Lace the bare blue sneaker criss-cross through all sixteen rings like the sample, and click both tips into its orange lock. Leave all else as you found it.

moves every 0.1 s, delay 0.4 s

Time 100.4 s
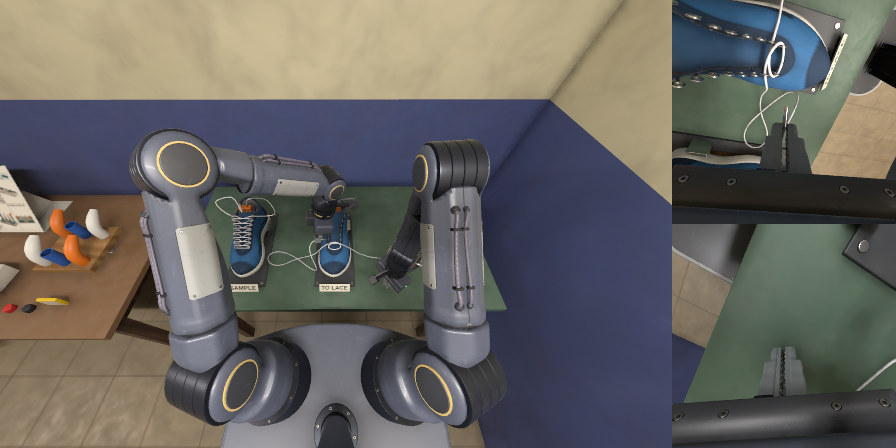C554 R541696321500600500452499588003e537559315 L492656346474595485526492404004e454558316 E500554

R500500499 L502510501500499500500
hold
hold
hold
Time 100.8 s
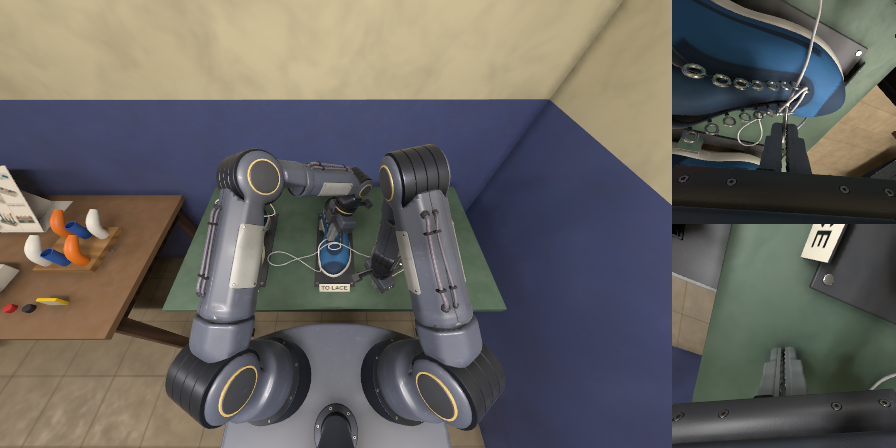C554 R538698321500600500455500589003e534561315 L497664350465591479535492407004e465569322 E500554

hold
hold
hold
hold
R501499500
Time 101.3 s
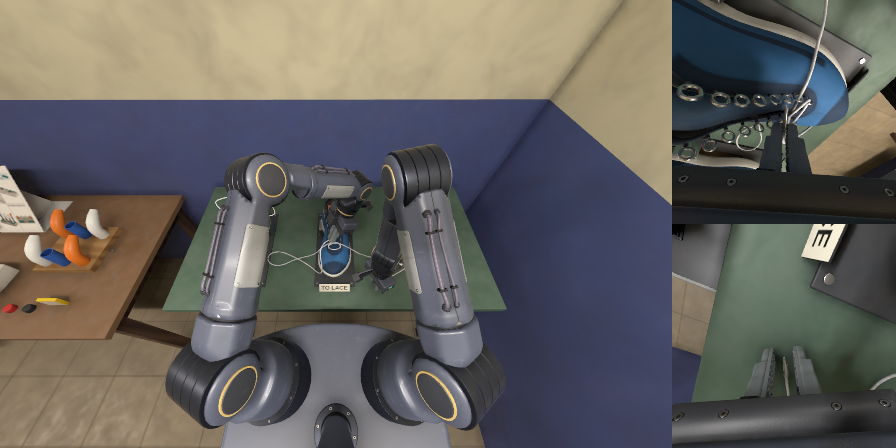C554 R538698321500600500455500589020e534561316 L498665350466591479536492407004e466569322 E500554

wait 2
R500500499
hold
R500498499 L500500499
R500491499 L502501500
R501483499500498500494 L503502500500500501500
R508480499500488500500 L504502500
R516482500500477500500 L505502501501501500500
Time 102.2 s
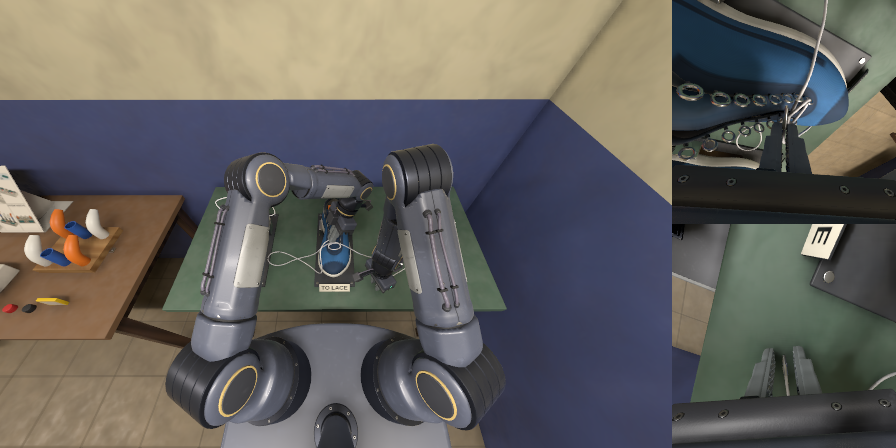C554 R538697321500600500455500589020e535561315 L498666350466591479536492407004e466569322 E500554

R520484500500472500500 L506502502502502496500
R521484500500471500500 L506503501502503493500
R520484500500471500500e514488490 L505503501502503492500
R520484500500471499500e513488490 L505503501502503493500
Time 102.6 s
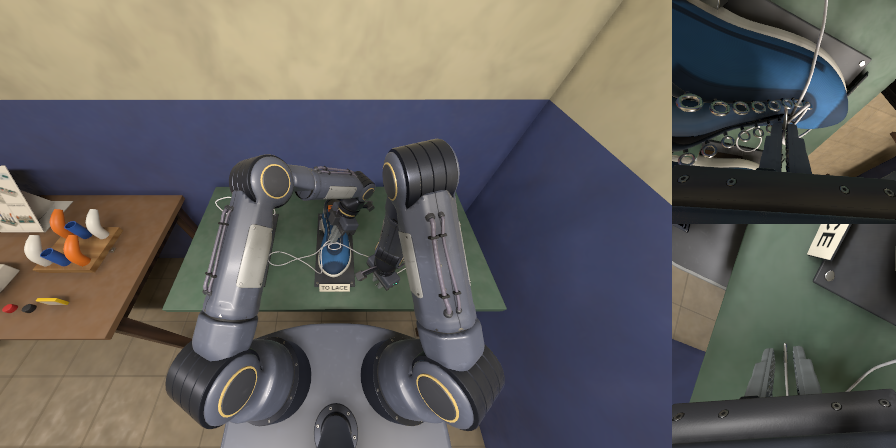C554 R543690322500600500437500577014e536554310 L500667351465591479535492407004e468571322 E500554

R520483500499470499500e516488489 L503502501502502495500
R519484500500472500500e518488490
R512490500500483500500e511494494
Re503498498
